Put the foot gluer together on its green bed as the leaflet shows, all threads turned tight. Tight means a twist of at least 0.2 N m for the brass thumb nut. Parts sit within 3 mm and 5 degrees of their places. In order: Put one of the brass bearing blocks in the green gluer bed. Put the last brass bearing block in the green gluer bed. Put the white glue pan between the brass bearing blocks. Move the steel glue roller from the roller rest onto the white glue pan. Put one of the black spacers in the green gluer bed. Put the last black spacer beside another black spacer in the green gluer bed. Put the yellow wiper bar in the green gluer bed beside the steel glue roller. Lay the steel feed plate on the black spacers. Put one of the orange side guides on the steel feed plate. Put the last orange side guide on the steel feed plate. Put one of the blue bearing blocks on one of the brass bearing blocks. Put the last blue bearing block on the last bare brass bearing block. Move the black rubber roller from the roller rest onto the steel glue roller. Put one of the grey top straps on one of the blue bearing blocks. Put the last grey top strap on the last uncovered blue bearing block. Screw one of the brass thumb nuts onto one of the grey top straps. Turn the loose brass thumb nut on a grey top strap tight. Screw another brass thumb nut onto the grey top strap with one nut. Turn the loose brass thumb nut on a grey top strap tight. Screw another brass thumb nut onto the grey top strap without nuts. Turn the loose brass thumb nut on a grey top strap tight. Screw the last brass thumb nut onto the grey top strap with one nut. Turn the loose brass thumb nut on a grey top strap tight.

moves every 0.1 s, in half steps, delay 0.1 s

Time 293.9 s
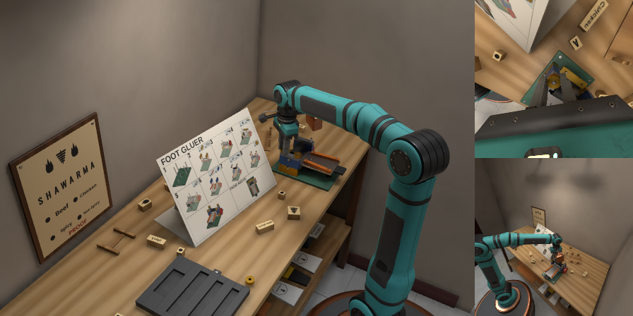C535 R545751615500600500475500597024

R503496496500626498500
R503496496498618498500
R503496496498580500500
R503496496498540500512
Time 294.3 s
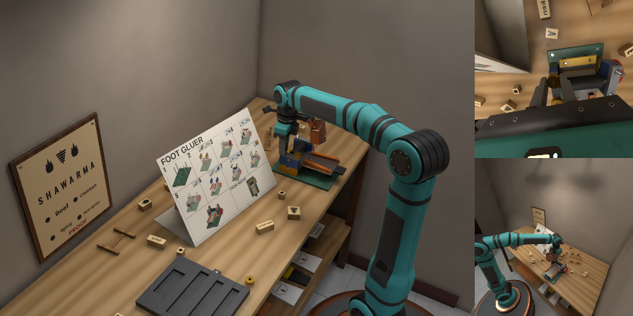C535 R545751615500600500550500586024

hold
hold
hold
R500498498500492500500
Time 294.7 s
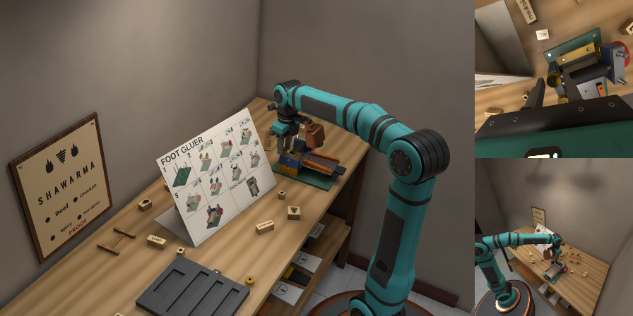C535 R546751615500600499565501576036

R501498496500456500500
R501498496500414500500
R500498498500386500500
R500498498502376500500
